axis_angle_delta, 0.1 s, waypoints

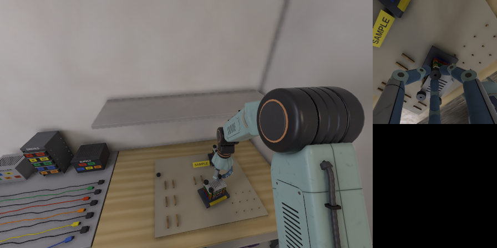R 474 -41 118, 1 0 -100, -98 -20 -1, 21, tips 0 -18 147, 16 10 146, -17 9 146. Base. Camera 56 195 734, 81 -14 -56, -17 -99 0

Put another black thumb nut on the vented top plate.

position: 0.0 0.0 0.4; rotation: -0.01 -0.01 1.00 40.0; gripper: 2.5; thumb: 0.0 -0.2 0.0; index: 0.2 0.1 0.0; middle: -0.2 0.1 0.0
base: 0.1 -0.1 0.0
